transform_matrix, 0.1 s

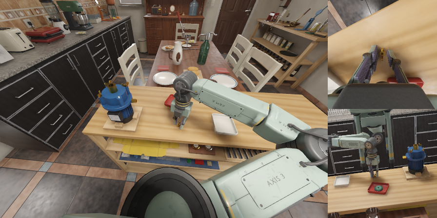R 579 -42 21, -1 0 -100, 38 92 -1, 26. Base. Head 5 47. Camera 236 7 490, 68 6 -73, 9 -100 0
matrix: -0.923 0.384 -0.008 0.579 0.384 0.923 -0.004 -0.042 0.006 -0.006 -1.000 0.021; gripper: 0.026
base: 0.000 0.000 0.000
head: 0.087 0.817

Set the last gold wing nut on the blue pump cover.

matrix: -0.923 0.384 -0.007 0.579 0.384 0.923 -0.004 -0.042 0.005 -0.006 -1.000 0.021; gripper: 0.000
